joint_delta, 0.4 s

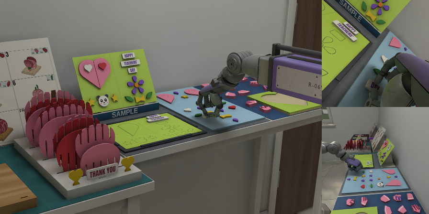R joints 14 88 26 0 -51 1, 651 -138 15, 0 0 -100, 97 -25 0, 0, tips 18 34 105, 19 60 105, 7 32 71, -8 28 65, -17 31 57. Torso joints 546. Base. Camera -221 1232 601, 58 -75 -33, -78 -62 2

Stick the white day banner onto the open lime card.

R425507537434491611501t501509495i501491495m500501499r500501498l500500501 B500500500
